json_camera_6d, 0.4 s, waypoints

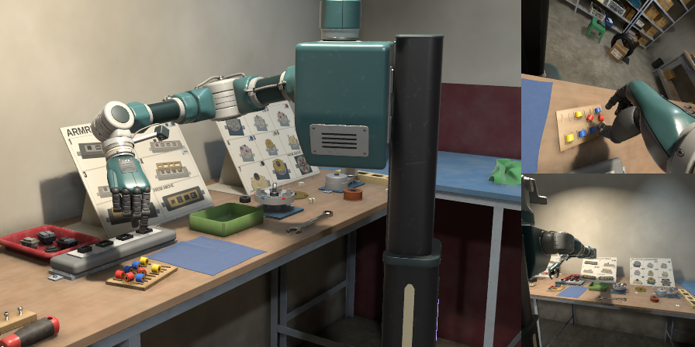R -247 103 1445, 1 98 22, 44 19 -87, 17, tips 15 25 124, 15 70 125, 7 43 74, -10 40 66, -21 39 59. Base. Camera 515, 0 -98 -21
{"arm": {"position": [-0.247, 0.103, 1.445], "rotation": [0.896, -0.105, 0.431, 0.443, 0.195, -0.875], "gripper": 0.017, "thumb": [0.015, 0.025, 0.124], "index": [0.015, 0.070, 0.125], "middle": [0.007, 0.043, 0.074], "ring": [-0.010, 0.040, 0.066], "little": [-0.021, 0.039, 0.059]}, "base": [0.000, 0.000, 0.000]}

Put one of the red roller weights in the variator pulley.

{"arm": {"position": [-0.244, 0.155, 1.452], "rotation": [0.908, -0.105, 0.406, 0.419, 0.193, -0.887], "gripper": 0.012, "thumb": [0.015, 0.028, 0.124], "index": [0.015, 0.066, 0.125], "middle": [0.006, 0.044, 0.073], "ring": [-0.010, 0.040, 0.066], "little": [-0.021, 0.039, 0.059]}, "base": [0.000, 0.000, 0.000]}
